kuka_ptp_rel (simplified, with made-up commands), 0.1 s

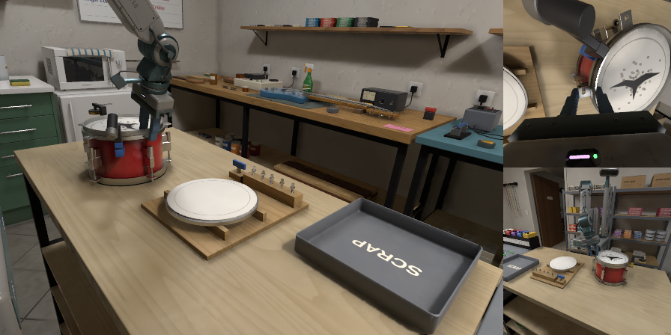R joints -23 30 4 105 23 42 -1, 499 284 148, -5 31 -95, -17 94 31, 32. Torso joints 572. Base. Camera 198 -491 381, 60 70 -37, 77 -63 6

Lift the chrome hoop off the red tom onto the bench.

PTP_REL {A1 -0.06, A2 -0.50, A3 -0.09, A4 -0.07, A5 -0.14, A6 0.51, A7 0.25}
GRIP(0.0)
